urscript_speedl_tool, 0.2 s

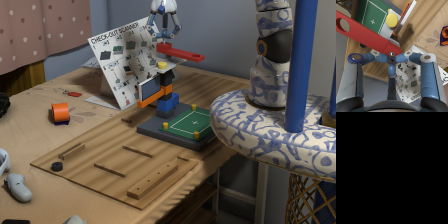R -17 504 1698, -1 100 0, -83 0 56, 19, tips 0 -18 132, 15 9 132, -15 8 132. Base. Camera 829, 0 42 91, 100 1 0

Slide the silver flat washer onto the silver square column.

speedl(in_tool([0.001, -0.001, 0.019, 0.00, 0.00, 0.00]), a=5)
rq_move(246)
set_thumb([0.000, 0.000, 0.000])
set_index([0.000, 0.000, 0.000])
set_middle([0.000, 0.000, 0.000])
set_base([0.000, 0.000, 0.00])
